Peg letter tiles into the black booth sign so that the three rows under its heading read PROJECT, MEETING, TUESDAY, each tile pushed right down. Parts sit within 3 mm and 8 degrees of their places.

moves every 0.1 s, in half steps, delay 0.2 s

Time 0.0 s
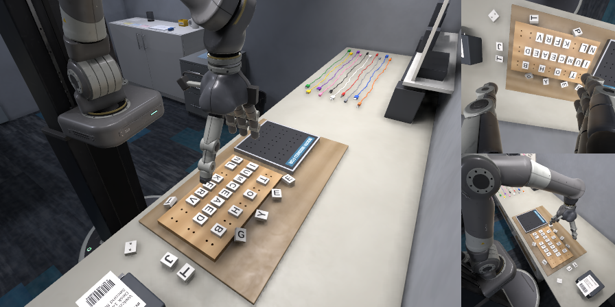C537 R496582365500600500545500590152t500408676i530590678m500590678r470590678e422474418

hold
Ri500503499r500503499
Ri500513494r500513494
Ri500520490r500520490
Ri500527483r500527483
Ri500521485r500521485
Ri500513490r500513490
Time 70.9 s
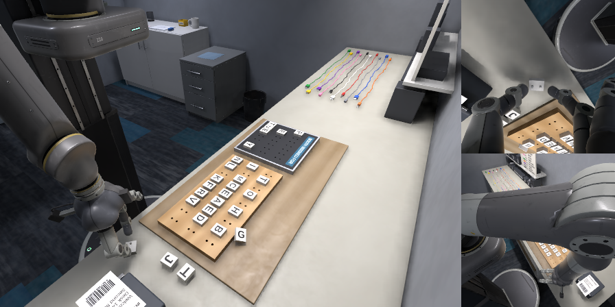C537 R432636344513599503479500598037t500469676i530622659m500529678r470624657e406470345

R502510501
R502512501
R500512500
R500510500
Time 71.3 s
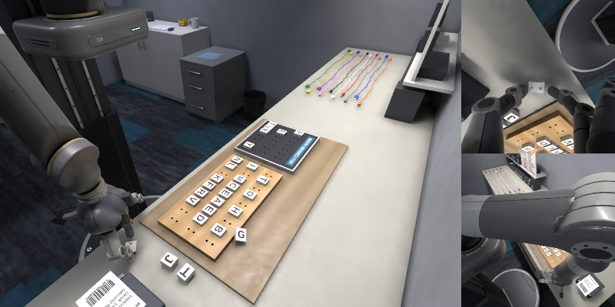C537 R432639345513599503479500598037t500469676i530622659m500529678r470624657e406473344

hold
R500500500
hold
hold
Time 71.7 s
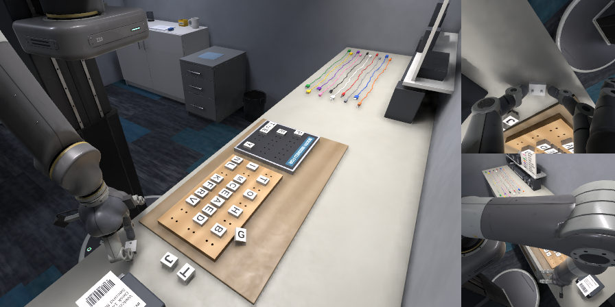C537 R432640344513599503479500598037t500469676i530622659m500529678r470624657e405475343

R499500502
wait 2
Rt500502500i500503498m500497500
Rt500505500m500495500
Rm500495500
Rt500505500m500495500
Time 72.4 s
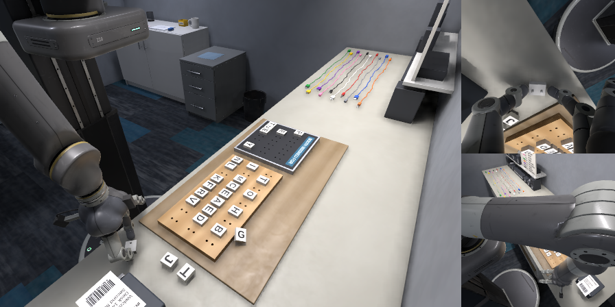C537 R432640345513599503478500598035t500469676i530623658m500528678r470624657e405475343

Rt500502499m500497499
Rt500504498i500496504m500492497r500496504
Rt500506498i500493506m500489496r500493506
R502494501t500507498i500493506m500490497r500492506
R502484501i500492506r500492506
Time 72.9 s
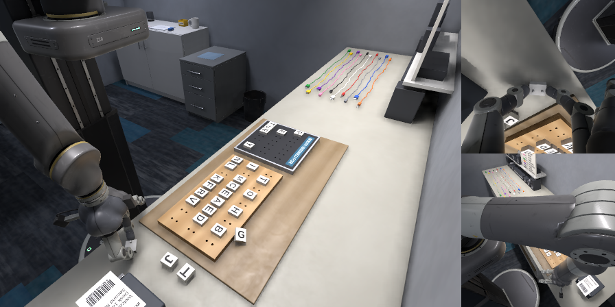C537 R432640345513599503479500598029t500472676i530623659m500524678r470622659e405475343

R507472505496496505500i500492506r500492506
R514464512489492511500t500507498i500492506r500492505
R521470522482488518500i500492505r500492505
R526480526475486524500i500492505r500492505
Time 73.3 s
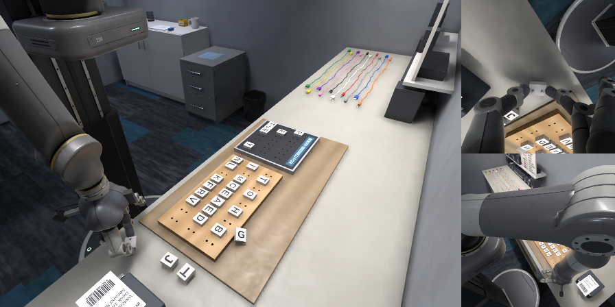C537 R433636345511599501476502597029t500472676i530613666m500524678r470612667e408471345

R529488525473484528500i500493504r500492505e630492542
R529492525475484531500i500493504r500492505e629504548
R526494526474484533500e617516548
R524496525474484533500i500496502r500496502e616526554
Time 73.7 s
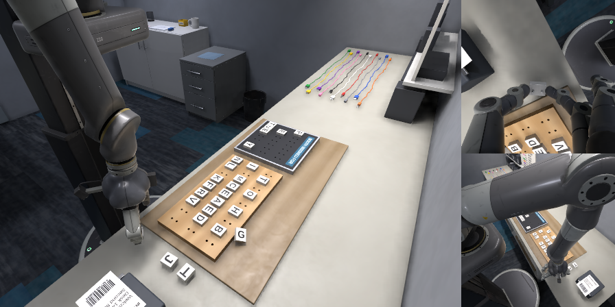C537 R439632350494598483464514592029t500472676i530604672m500524678r470602673e428466351

R524498525475484535500e627530571
R527500524477484536500i500497501r500499500e629538587
R526502526477486536500e615544588
R525500523477488536500i500497501r500499500e600552588
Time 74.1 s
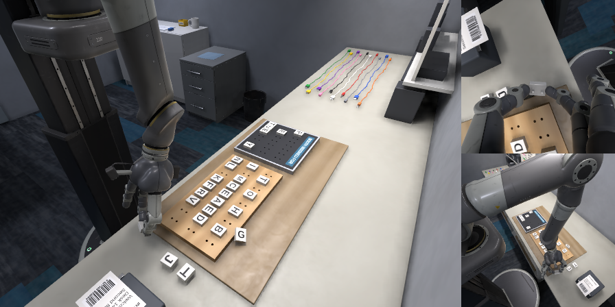C537 R443631355475590464449519584029t500472676i530599675m500524678r470597676e453470363

R523502522478488538500e586558585
R525504523480488539500e574566582
R527506524480488539500e564572580
R525506523480490539500e553578576
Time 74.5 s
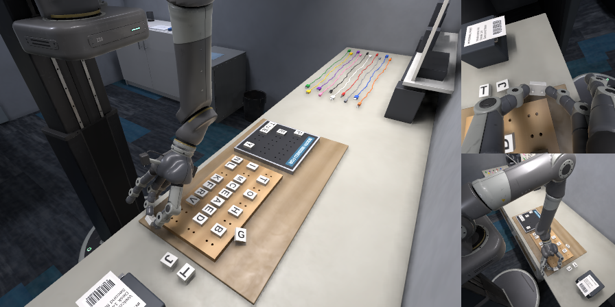C537 R448630359457573447436516575029t500472676i530596676m500524678r470596676e475480381

R522508524480492537500e542582571
R525510523482492538500
R520514519485494531500e517580544
R515516515489496521500e507564526
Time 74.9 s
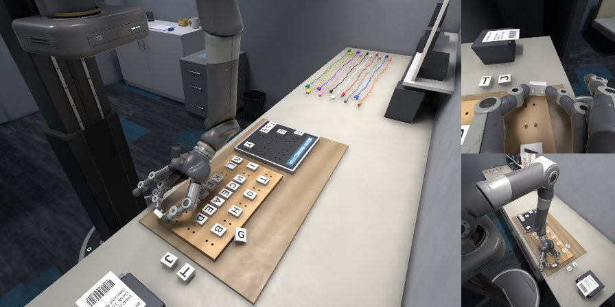C537 R454631364443550435427506568029t500472676i530595676m500524678r470595676e486496397

R508516507495498513500e503544519
R504512502e501522507
R500510500e500510504
R498506499e500506504
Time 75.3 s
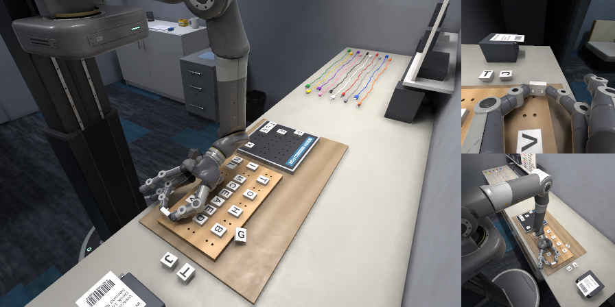C537 R456634367438537431425499566029t500472676i530595676m500524678r470595676e489510405

R500504500e499504497
hold
hold
hold
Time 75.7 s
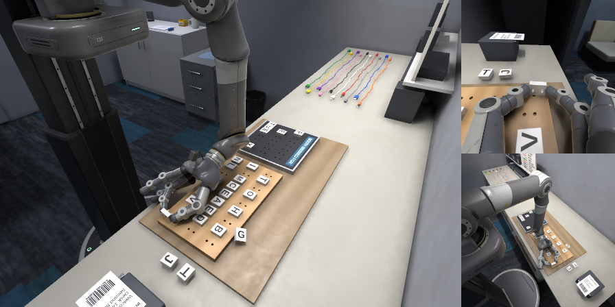C537 R456635367439537430425500566029t500472676i530595676m500524678r470595676e489511405

Rt500506499i500499500m500492498r500499500
Rt500502499m500497499
Rt500499500i500501500m500501500r500501500
Rt500498500i500501500m500502500r500501500
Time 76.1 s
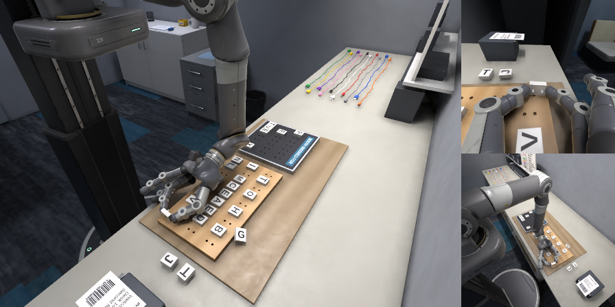C537 R456635367439537430425500566029t500472676i530595676m500524678r470595676e489511405

Rt500497500m500503500
Rt500497500
Ri500502499m500503500r500502499
Rt500499500i500515492r500515492
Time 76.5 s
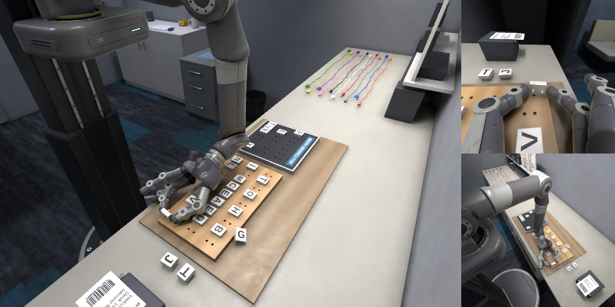C537 R456635367439537430425500566034t500470676i530596676m500527678r470596676e489511405

Ri500517491r500519489
R500492500i500516490r500521486
R500482500i500513490r500514490
R499468497502500496500i500511491r500509492
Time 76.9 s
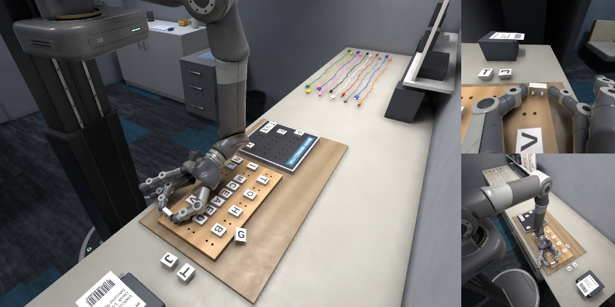C537 R456635367439537431425500566038t500468676i530610668m500529678r470611668e489511405

R499460497505500493500i500509493r500505496
R496466494517500485500r500503497
R493480491530500475500e462406420
R489490489537500468500
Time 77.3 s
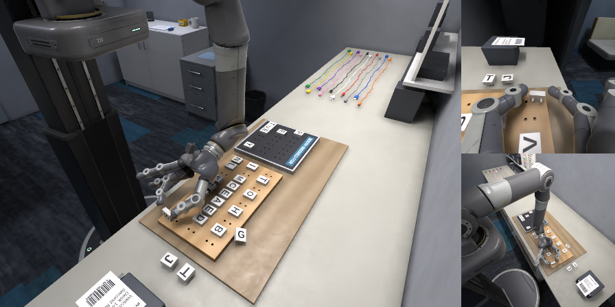C537 R456628367441543432425501566038t500468676i530624658m500529678r470624658e489503403

R489494489539500464500r500504496
R490494492539502464500r500505496
R490494492540502466500e403422404
R489494489540500465500e385432401
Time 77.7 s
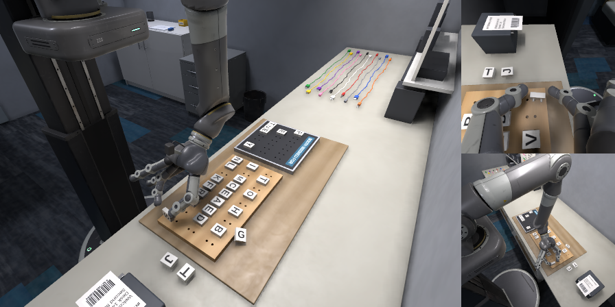C537 R455626365455572447425502566038t500468676i530625657m500530678r470621660e478483385

R490496487540500465500r500501499e374442407
R489498489540500465500e364456414
R489500489540500465500
R489500489540502465500
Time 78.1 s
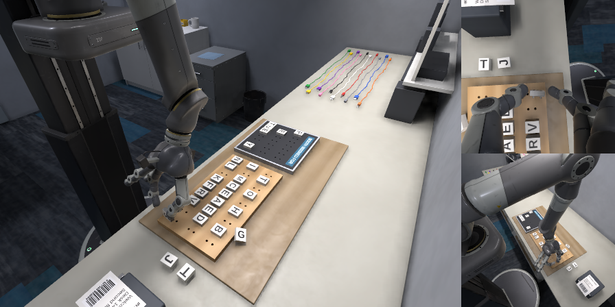C537 R453626363476593472426501567038t500468676i530624657m500530678r470625657e455468366

R489500489539502464500
R491502490533500468500
R492504493524500478500e477492497
R496504494520500482500
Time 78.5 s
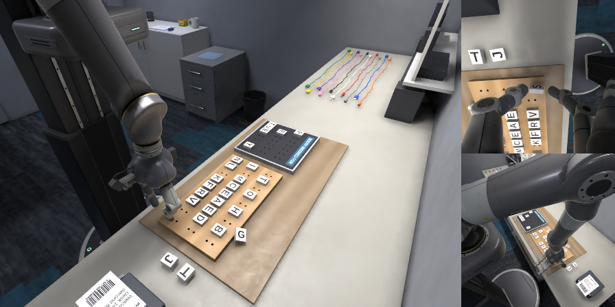C537 R451626362501600499426501568038t500468676i530624657m500530678r470625657e428462353

R501502492518500483500
R500500489519500480500
R493502491528500475500
R487506488534502471500
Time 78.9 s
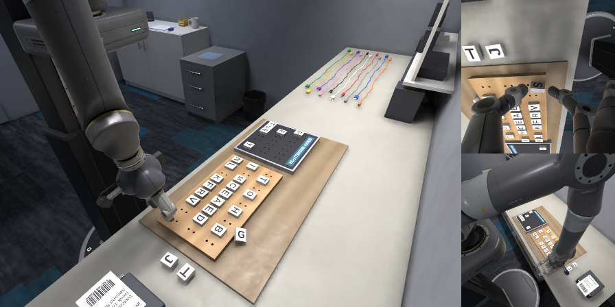C537 R451626361515598514426502568038t500468676i530624657m500530678r470625657e434460356

R489508491537502468500
R492510493538500466500
R490512492537500468500
R492514493533500472500
